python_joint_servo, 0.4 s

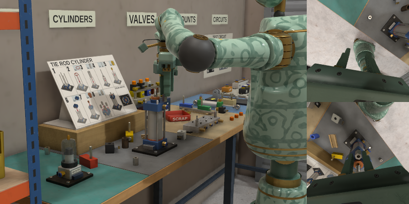R joints 86 8 -75 86 126 -130 -102, 457 11 225, 1 -1 -100, -72 70 -1, 25. L joints 94 62 -73 126 146 -130 118, 366 263 285, 0 -1 -100, 12 -99 1, 44. Torso joints 385. Base. Camera -17 1530 506, 32 -93 -20, -95 -33 0
right.servo_j([1.494, 0.131, -1.302, 1.506, 2.206, -2.273, -1.786])
right.gripper.move(0.025)
left.servo_j([1.639, 1.087, -1.267, 2.202, 2.553, -2.261, 2.067])
left.gripper.move(0.044)
torso.move(0.385)
base.move(0.000, 0.000, 0.000)

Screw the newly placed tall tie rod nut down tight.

right.servo_j([1.495, 0.132, -1.302, 1.505, 2.207, -2.272, -1.786])
right.gripper.move(0.007)
